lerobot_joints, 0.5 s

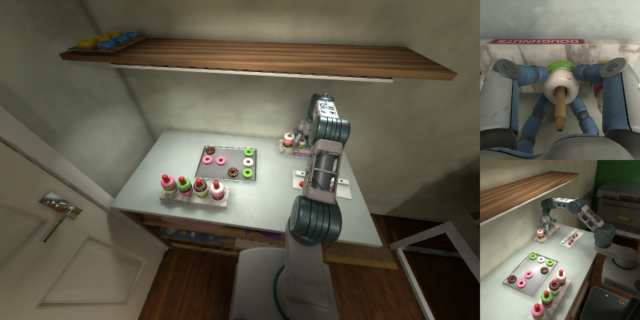R joints 4 4 51 56 -1 65 -53, 768 -91 80, 15 -2 -99, 70 70 9, 50, tips 0 -34 156, 37 0 156, 0 35 157, -33 0 157. Torso joints 587. Base. Camera 18 174 707, 66 9 -75, 14 -99 0
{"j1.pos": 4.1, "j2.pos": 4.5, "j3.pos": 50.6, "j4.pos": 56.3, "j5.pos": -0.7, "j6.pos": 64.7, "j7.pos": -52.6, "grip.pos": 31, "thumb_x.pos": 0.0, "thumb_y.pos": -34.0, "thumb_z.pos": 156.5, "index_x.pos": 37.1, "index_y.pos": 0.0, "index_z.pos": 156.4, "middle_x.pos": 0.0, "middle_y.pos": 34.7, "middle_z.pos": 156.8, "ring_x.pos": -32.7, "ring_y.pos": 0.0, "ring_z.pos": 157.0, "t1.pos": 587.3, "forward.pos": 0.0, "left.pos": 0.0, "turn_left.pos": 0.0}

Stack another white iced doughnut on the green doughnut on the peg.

{"j1.pos": 4.1, "j2.pos": 4.4, "j3.pos": 50.6, "j4.pos": 56.1, "j5.pos": -0.7, "j6.pos": 64.9, "j7.pos": -52.6, "grip.pos": 37, "thumb_x.pos": 0.0, "thumb_y.pos": -39.6, "thumb_z.pos": 156.8, "index_x.pos": 42.9, "index_y.pos": 0.0, "index_z.pos": 156.8, "middle_x.pos": 0.0, "middle_y.pos": 40.4, "middle_z.pos": 157.3, "ring_x.pos": -38.7, "ring_y.pos": 0.0, "ring_z.pos": 157.3, "t1.pos": 587.3, "forward.pos": 0.0, "left.pos": 0.0, "turn_left.pos": 0.0}
